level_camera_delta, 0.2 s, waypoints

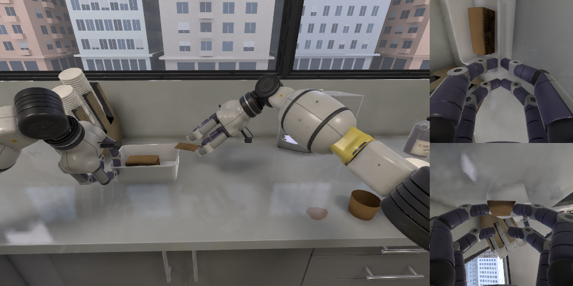R -76 374 725, -78 62 12, -22 -9 -97, 50, tips 30 -38 212, 29 37 212, -29 27 208, -29 -27 208. L -386 429 618, -4 82 57, 5 57 -82, 2, tips 29 10 235, 29 -17 234, -29 -11 234, -29 9 234. Camera 508, 0 46 89, 100 0 0

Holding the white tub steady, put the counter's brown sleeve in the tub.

R445492499499509504485t500507497i502489495m500500500r500500500 L500500500500500500498t500493497i500511495m500509496r500491496
